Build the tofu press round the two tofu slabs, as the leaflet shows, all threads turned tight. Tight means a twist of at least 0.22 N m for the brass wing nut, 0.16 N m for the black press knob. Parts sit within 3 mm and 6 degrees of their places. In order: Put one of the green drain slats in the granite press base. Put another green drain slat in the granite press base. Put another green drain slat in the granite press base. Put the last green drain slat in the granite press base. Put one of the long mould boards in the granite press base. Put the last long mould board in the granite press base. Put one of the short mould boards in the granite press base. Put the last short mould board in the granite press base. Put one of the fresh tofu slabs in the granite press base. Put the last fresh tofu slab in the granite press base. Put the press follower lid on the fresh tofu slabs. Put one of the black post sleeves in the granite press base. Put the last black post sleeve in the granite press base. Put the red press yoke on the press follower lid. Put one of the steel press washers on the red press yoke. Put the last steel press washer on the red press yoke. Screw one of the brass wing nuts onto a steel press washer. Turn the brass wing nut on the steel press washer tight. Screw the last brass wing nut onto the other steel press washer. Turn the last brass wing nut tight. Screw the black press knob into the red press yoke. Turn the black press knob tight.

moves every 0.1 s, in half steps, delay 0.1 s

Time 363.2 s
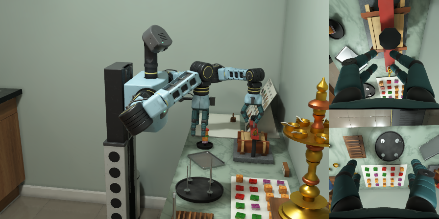C516 R536617591500600500519500598112t519434631i519566631m481566631r481434631e477597558 L609641690500600501596500471025t518518630i519477631m481477631r481523631e569597754

Lt500504501
hold
hold
hold
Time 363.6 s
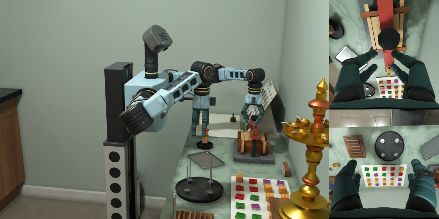C516 R536617591500600500519500598112t519434631i519566631m481566631r481434631e477597558 L610641690500600501596500471029t518523631i519477631m481477631r481523631e569597754

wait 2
L507500499
L517500498
L526500503
L529500514
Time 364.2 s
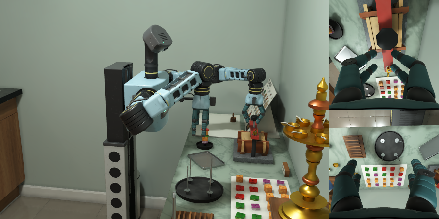C516 R536617592500600500519500598112t519434631i519566631m481566631r481434631e477597558 L611641690500600501596500471029t518523631i519477631m481477631r481523631e569597753

L525500530
L520500546
L519500556
L521502565
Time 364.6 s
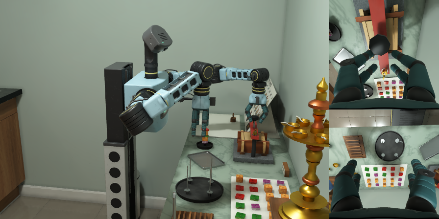C516 R536617591500600500519500598112t519434631i519566631m481566631r481434631e477597558 L615641692500600501596501471037t518523631i519470632m481477631r481523631e569597753

L524504564i500513499
L521504560i500514498
L520502559i500512498
L519504561i500503499m500511498
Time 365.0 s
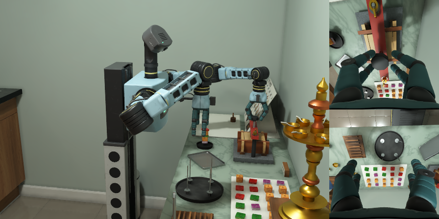C516 R536617591500600500519500598112t519434631i519566631m481566631r481434631e477596558 L618641702500600500596501471031t518523631i519476631m481467632r481523631e568598759

L514504553i500498500m500514498
L504504541i500496501m500515498
L487500527m500510498
L475498516m500501500
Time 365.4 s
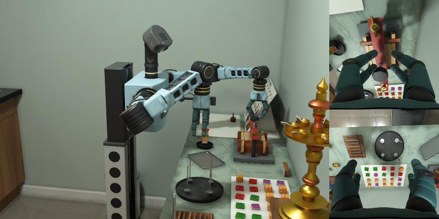C516 R536617592500600500519500598112t519434631i519566631m481566631r481434631e477596558 L621642711500600500596500471028t518523631i519478631m481477631r481523631e567599764

L469496503m500497501
L470498492
L474500476
L479502461
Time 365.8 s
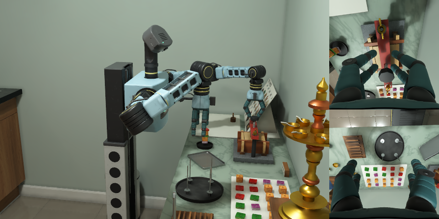C516 R536617592500600500519500598112t519434631i519566631m481566631r481434631e477597558 L616642712500600501596500471030t518523631i519477631m481478631r481523631e565599768

L479502447m500499500
L475502438r500494499
L471504438r500489498
L471504440r500485498
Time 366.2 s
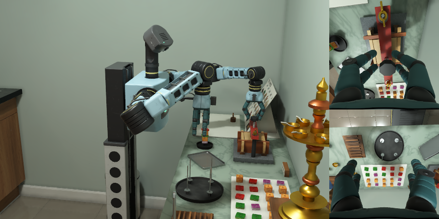C516 R536617592500600500519500598112t519434631i519566631m481566631r481434631e477597558 L614642705500600500596500472030t518523631i519477631m481477631r481535632e567599764

L476502445r500486497
L475504442r500492498
L479504447499502502500t499488499r500500501
L487502461t499486498r500503501
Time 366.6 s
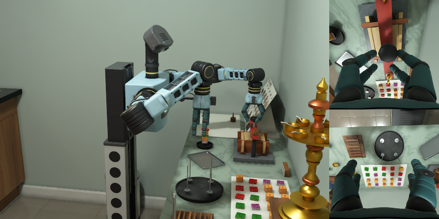C516 R536617592500600500519500598112t519434631i519566631m481566631r481434631e477597558 L612642696501600501596500471040t519534632i519477631m481477631r481520630e569598758

L504500477t500488498r500504501
L519500490t500497499
L527502501t500502501
L528500511t500504501
